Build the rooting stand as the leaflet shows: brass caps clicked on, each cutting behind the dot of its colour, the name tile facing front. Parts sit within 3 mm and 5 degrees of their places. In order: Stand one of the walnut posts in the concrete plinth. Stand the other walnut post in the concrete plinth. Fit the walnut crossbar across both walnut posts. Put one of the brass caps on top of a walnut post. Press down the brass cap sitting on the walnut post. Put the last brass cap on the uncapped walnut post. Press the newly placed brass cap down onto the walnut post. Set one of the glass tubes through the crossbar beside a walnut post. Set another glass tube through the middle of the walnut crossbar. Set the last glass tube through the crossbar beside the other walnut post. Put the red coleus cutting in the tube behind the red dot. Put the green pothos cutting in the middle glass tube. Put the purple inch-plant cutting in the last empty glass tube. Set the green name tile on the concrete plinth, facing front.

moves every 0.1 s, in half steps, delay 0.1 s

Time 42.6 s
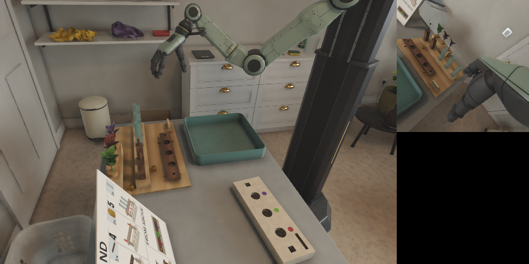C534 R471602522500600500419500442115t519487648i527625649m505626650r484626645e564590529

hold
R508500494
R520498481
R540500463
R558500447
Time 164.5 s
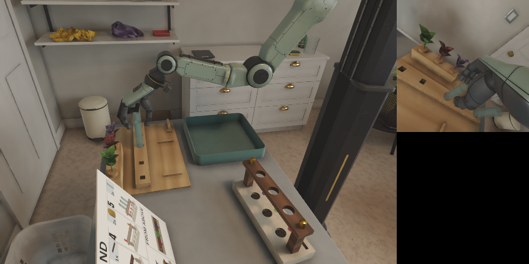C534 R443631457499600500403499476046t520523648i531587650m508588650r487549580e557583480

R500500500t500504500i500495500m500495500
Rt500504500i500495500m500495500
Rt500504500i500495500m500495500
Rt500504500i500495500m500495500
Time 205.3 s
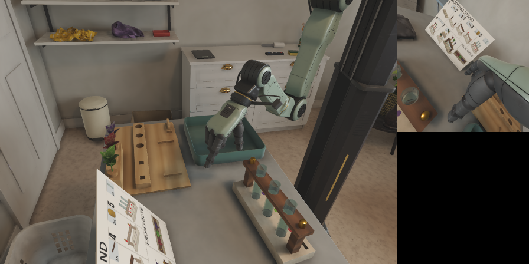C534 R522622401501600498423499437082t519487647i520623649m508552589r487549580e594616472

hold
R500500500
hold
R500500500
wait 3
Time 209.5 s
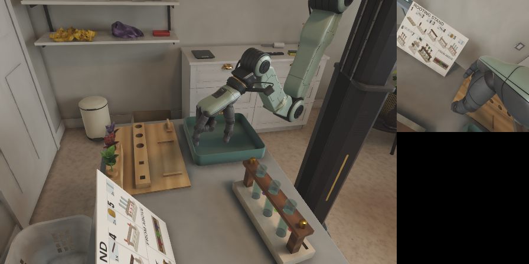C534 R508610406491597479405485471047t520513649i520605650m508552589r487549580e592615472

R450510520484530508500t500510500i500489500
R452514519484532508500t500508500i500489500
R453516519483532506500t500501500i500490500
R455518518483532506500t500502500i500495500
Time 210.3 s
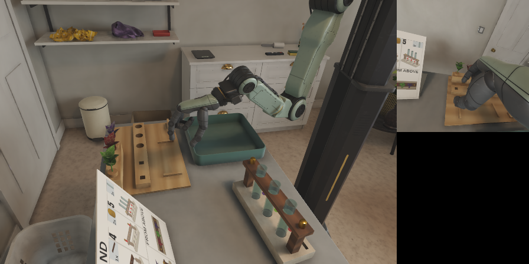C534 R488617414470589465405476520025t520525648i520587650m508552588r487549579e595616476

R459522516484532508500t499497500i499503500m500500501r500500501
R460524513484532508500t500498500
R459524511481532507500
R459524511481530507500
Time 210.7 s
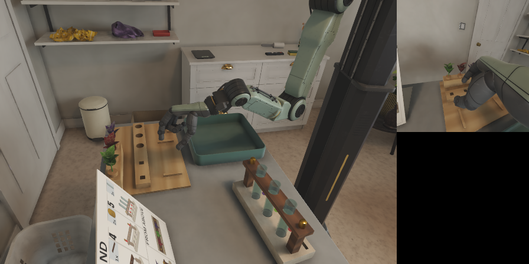C534 R476622417455581462416476548029t520523648i520589650m508552589r487548580e594616475

R460526513484530508500
R460526513484532508500
R459526511483532506500
R459528511483532506500
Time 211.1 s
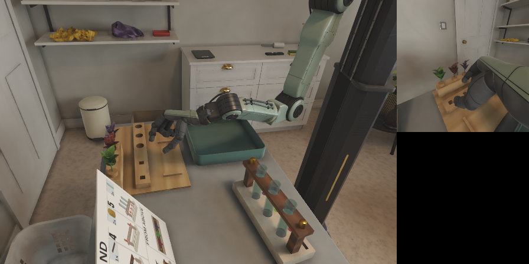C534 R466628420442573464431480570029t520523648i520589650m508552589r487548580e591615472

R457528512483532506500
R457528512483530506500
R454530511484530508500
R453530512484532508500
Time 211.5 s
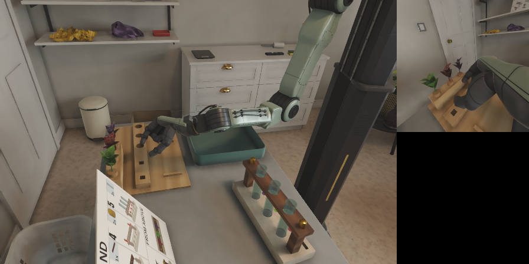C534 R456634423430565470451487586029t520523648i520589650m508552589r487548580e583613467

R450532511481532507500
R447534510481530507500
R446532509483528506500
R447530506485524505500
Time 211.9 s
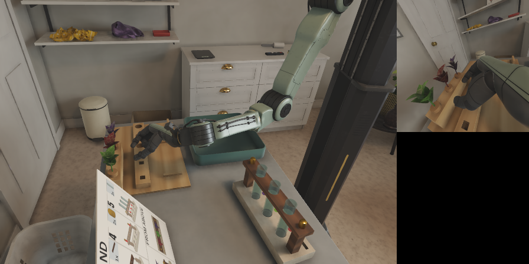C534 R445641426422558477470496595029t520523648i520589650m508552589r487548580e572607460

R457522503492516502500
R470514502497506499500
R485506501
hold
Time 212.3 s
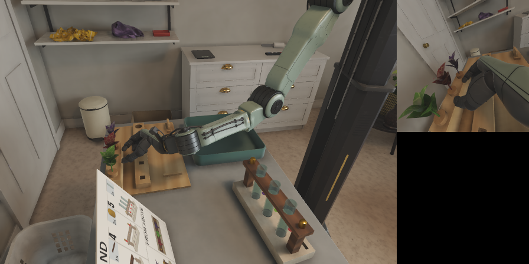C534 R437644426419556480476500597029t520523648i520589650m508552589r487548580e563602455

hold
hold
hold
R491502495
R480506492
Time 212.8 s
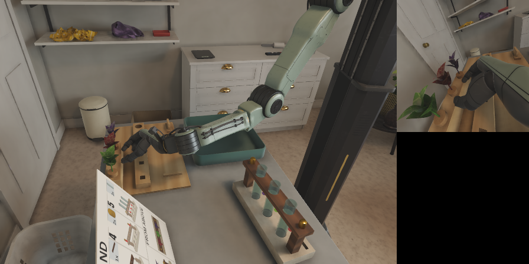C534 R437644426420556480476500597029t520523648i520589650m508552589r487548580e563601455

R469508491
R464510491
R471506492
R482504495
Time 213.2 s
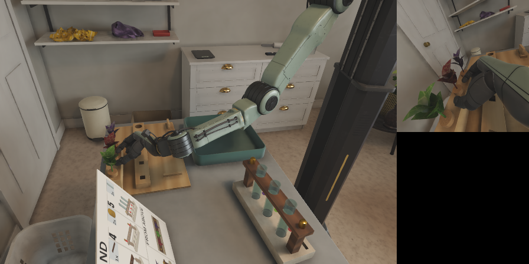C534 R430646424419556480476500597029t520523648i520589650m508552589r487548580e555595451

hold
R498500501
hold
hold
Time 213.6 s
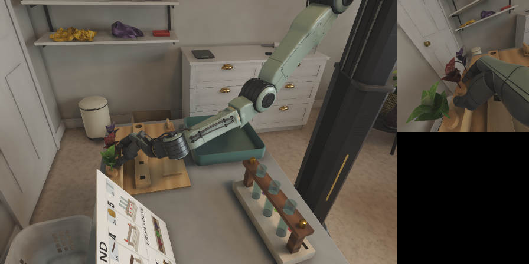C534 R429646424419556480476500597029t520523648i520589650m508552589r487548580e554593450

hold
Rt500503500i500497500
Rt499507500i500494500
Rt500510500i501491500
Rt499502500i500498500
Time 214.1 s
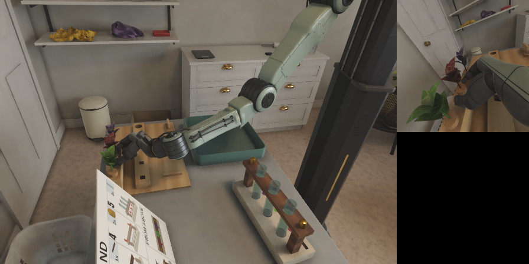C534 R429646424420556480476500597021t520528648i520584650m508552589r487548580e554593450

Rt500510498i501490498m500500498r500500498
Rt501519495i503481495m500500496r500500496
Rt502526492i504474492
Rt501516496i502484496m500500496r500500496
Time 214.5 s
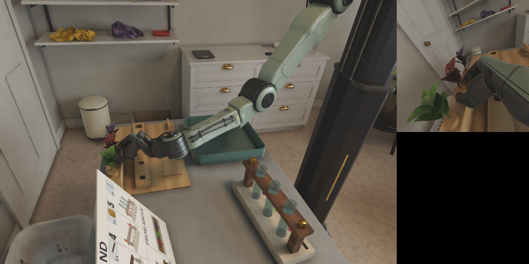C534 R429647424420556480476500597012t520534647i521578649m508552586r487549576e554593450

Rm500500496r500500497
Ri502486496m500500496r500500497
Rt501514496i502487496m500500496r500500497
hold
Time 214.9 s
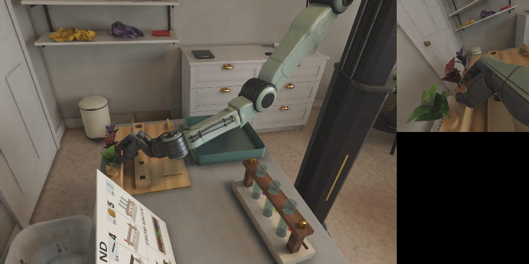C534 R429647424420556480476500597012t520534648i521578649m508552580r487549572e554593450

Rt501513497i502488497m500500496r500501497
R500492500r500501497
R500478500m500501497r500501497
R500466500t501514497i502486497r500501498
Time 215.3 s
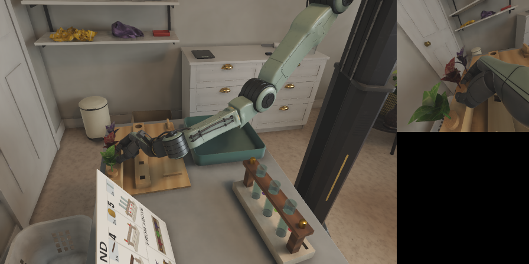C534 R429644424420556480476500597012t520534648i521579649m508552577r487550569e554594451

R500458500
R500452500t501513497i502487497m500501499r500502499
R501450502t501511497i501489497
R505460502t501509498i501491498
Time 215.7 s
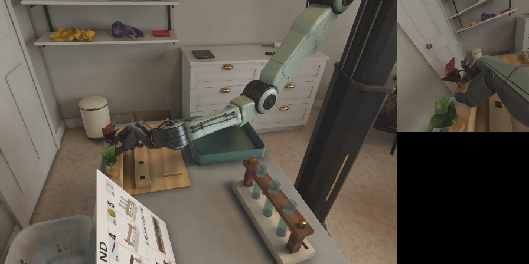C534 R429634424420556480476500597013t520534648i521579650m508554576r487552568e556596452

R513476505501498502500t501508498i501492498
R528486506501496502500
R545488509500496500500i501492498
R560486508501494502500
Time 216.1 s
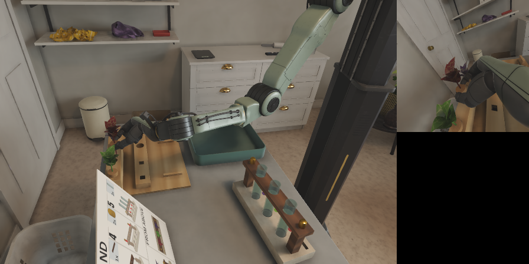C534 R435630425420556479474500597014t520534648i520579650m508554576r487552567e563601456

R574482506502490504500
R588480501504488503500t501507499
R595478498504486503500
R598478492503484505500
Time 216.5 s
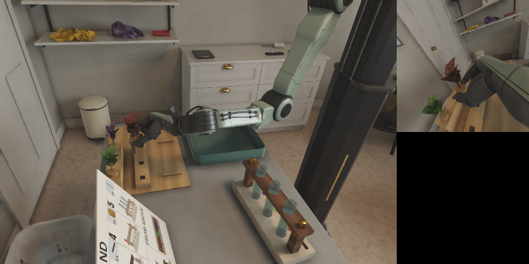C534 R457624425422555471464497593014t520533648i520579650m508554576r487552567e580611464

R598478485503484505500t501510498i501491498
R598478481504484504500
R596480477504482504500t501509498i501492498
R594480474502482504500t501508498
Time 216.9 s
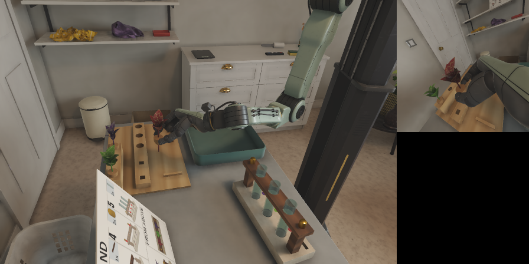C534 R479619420424554463452493588014t520533648i520579650m508554576r487552567e596616473

R594478469502482504500t500507498i501493498
R592480466502482504500
R590480460501482502500
R590480456501482502500t501510498i501491498
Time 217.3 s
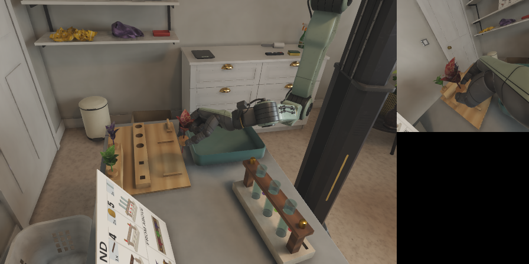C534 R500614412429553454441491581014t520533648i520579649m508554576r487552567e606618481

R589480454500484500500t501512498i501489498
R588482452499484498500
R586482449499484498500
R583482446499484498500t501508498i501491498
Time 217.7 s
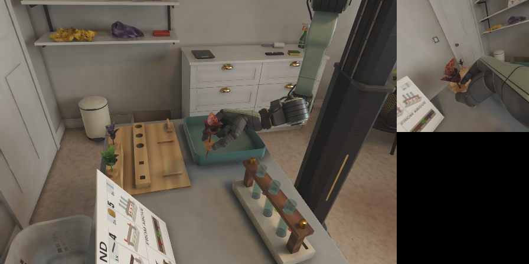C534 R520610401434553446433491574013t520534649i520579650m508554576r487552567e609618485

R581484442498484496500t501506498i501493498
R581484438497486495500t501504499i501495499m500500501
R580484436497486495500t500503499i500497499m500499503r500499502
R579486434497488495500i500496499m500499504r500499503
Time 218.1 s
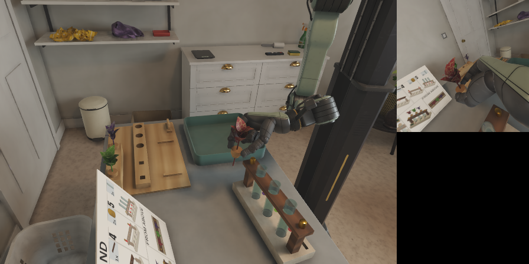C534 R536607389441554440426494567014t520533648i520579650m508554577r487552568e609618481

R578488432497494495500t500505499
R577490431497496495500t501506499i501494499
R576492427497498495500t501508498i501493498m500501499
R573496426497500495500i501492498m500501498r500500498
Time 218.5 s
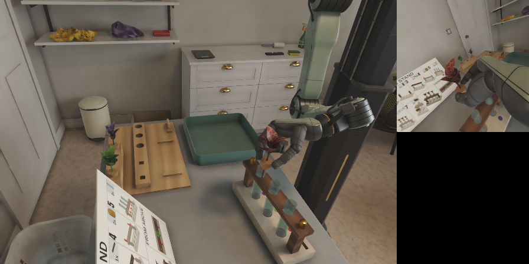C534 R553604373444555438425498566014t520533648i520579650m508553579r487551570e610616468

R566502430m500501497
R551510441t501508498i501491498r500501498
R531516463499498498500t501510498
R514514484i502490498
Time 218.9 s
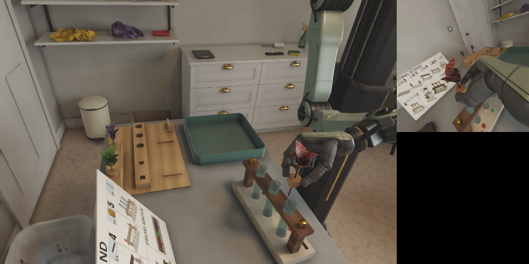C534 R564607361445555437425499566014t520534648i520579650m508554576r487552568e613614457

R504508496
Ri501490498r500500499
Rt501508498i501491498
Ri501492498
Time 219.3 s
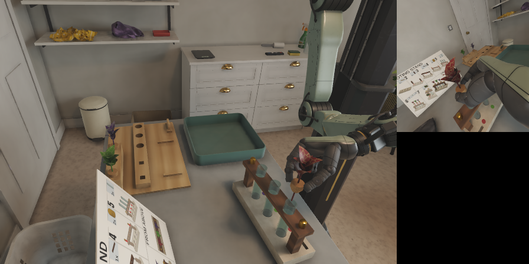C534 R564608360445555437424500565014t520534648i520579650m508554576r487552567e613614457

Rt500506499i501493499
hold
Rt500505499i500494499m500500501r500500501
Ri501495498r500499502
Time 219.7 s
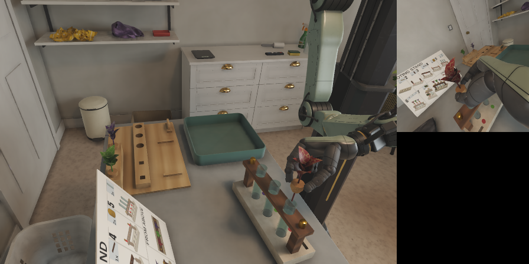C534 R564608360445555437424500565014t520533649i520579650m508554576r487552568e613614457

R500502500t500503500i500497499m500499503r500499503
R500508500499500498500t500502500i500498500m500499504r500498504
R500514500t501504499i501496499m500499505r500499504
R500516500t501505499i501494499m500500502r500500502
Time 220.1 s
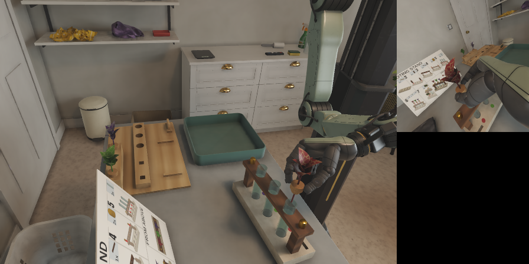C534 R564609360446555437424501565014t520533649i520580650m508553580r487550572e613614457

R500522500
R500534500
R501542502t500506499
R499544503t500505499i500495499
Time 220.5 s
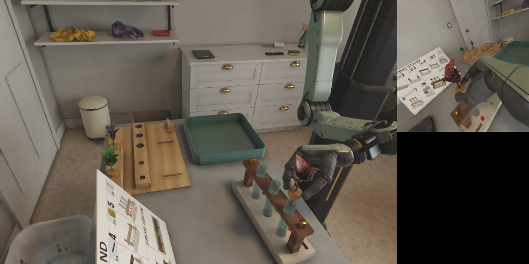C534 R564618360446555437424501565014t520533649i521579650m508553581r487550572e612614460

R500538500i500496499m500500501
R500528500t500504499r500499501
R500516500i500497499m500500502r500499502
Rt500503499m500500502
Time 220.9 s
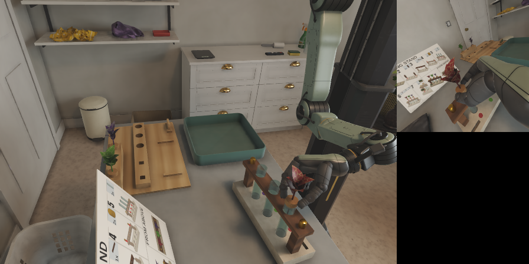C534 R564623360446555437424501565014t520533649i520579650m508553582r487549573e612615461

Rt500504499i500495499
Rt500507499i501493499
Rt500509498i501491498m500500497r500501497
Ri501491498
Rt500508498i501492498m500500496r500501497
Rt500507499i501493499m500500497r500501497
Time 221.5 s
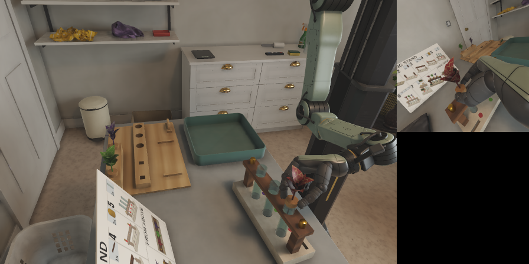C534 R564623360446555437424501565013t521533648i520579650m509553580r487550571e612615461

Rt500506499i501494499m500501498
R500502500t500503499i501496499r500500499
Rt500501500i500499500m500500501r500499502
Rt500500499i500501500m500499502
Rt500499500
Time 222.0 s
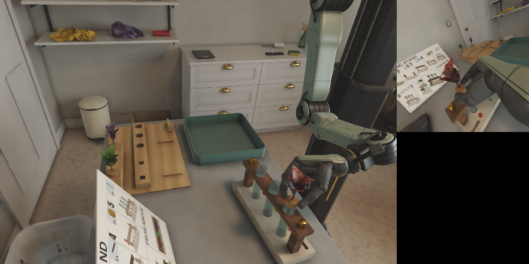C534 R564623360446555437424501565015t521532649i521580650m509553579r487550571e612615462

Ri499501500
Rt499499500
Rt500496500i499505499
Rt499492500i499508499m500500503r500499504
Ri499508500m499501505r500499506
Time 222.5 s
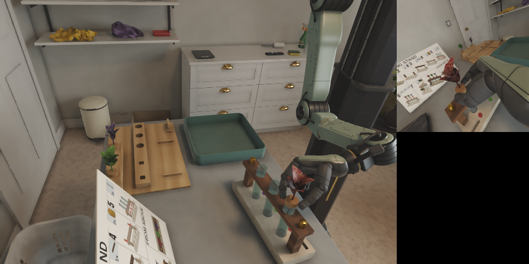C534 R564623360446555437424501565021t521528649i520584650m509552580r487550572e612615462

Rt499495500m499500507r500499506
Rm499500506r500499504
Rm500500503r500500503
R504498504m500500503r500500502
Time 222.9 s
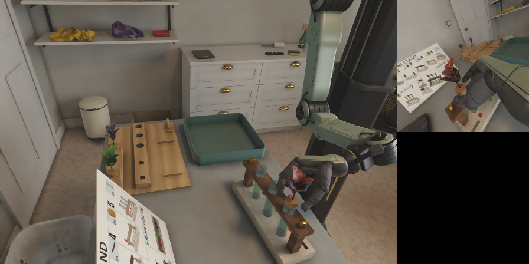C534 R564623360446555437424501565029t520523649i519590650m508552587r487548578e612615462

R512496514
R521492525
R528490533
R523488538
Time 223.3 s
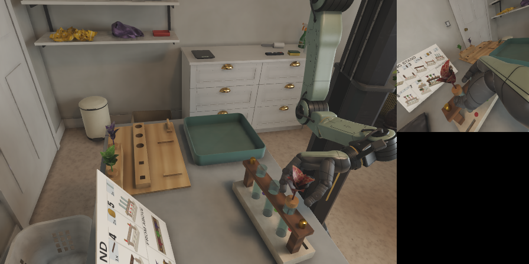C534 R569621365446555437424501565029t520523649i519590650m508552589r487549580e613616466

R508484543
R483482546502502499500
R447484551
R420486551502502499500
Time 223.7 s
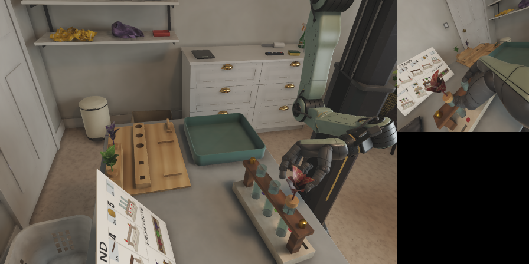C534 R562617377446556438425501566029t520523649i519590650m508552589r487549580e611617474

R407490546502502499500
R404494541504502498500
R402498537504504498500
R403502534502504499500
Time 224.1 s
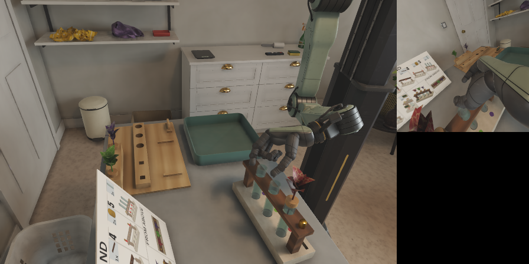C534 R544616386447559439425501567029t520523649i519590650m508552589r487549580e609618481

R402506533
R400508532502504499500
R400510532504504498500
R401512529
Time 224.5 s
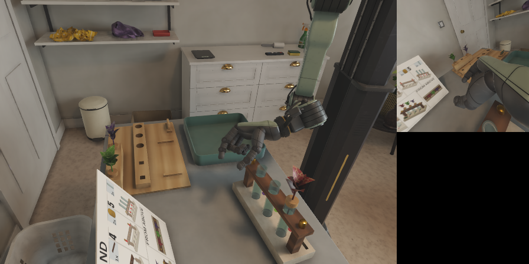C534 R522618393447561441426501568029t520523649i519590650m508552589r487549580e608618482

R401516526502504499500
R400518527504504498500
R400520527504504498500
R401522524
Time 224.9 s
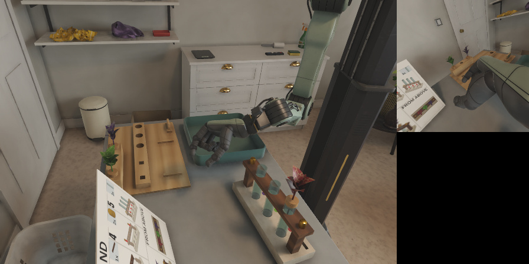C534 R497623400447563443428501569029t520523649i519590650m508552589r487549580e603617478

R401524524503504501500
R401526524504504500500
R401528522504504498500
R401530522502504499500
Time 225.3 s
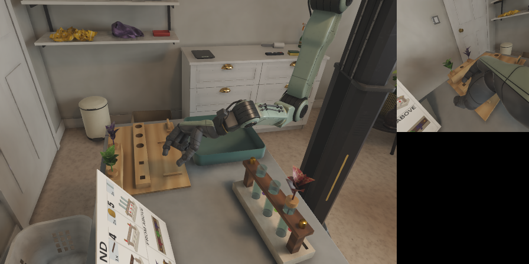C534 R478628405447565445429500570029t520523649i519590650m508552589r487549580e594616472

R401532522502504499500
R403534521504504498500
R402536519
R406538517502502499500
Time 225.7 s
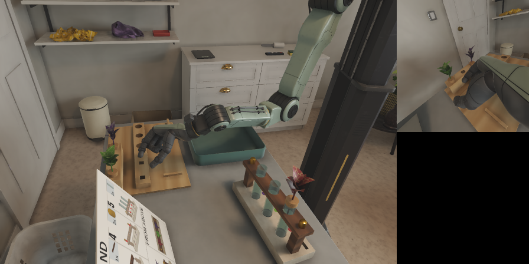C534 R453637411446566448430500572029t520523649i519590650m508552589r487549580e581612467

R412538516502502499500
R427532511
R452520506500502500500
R474510502
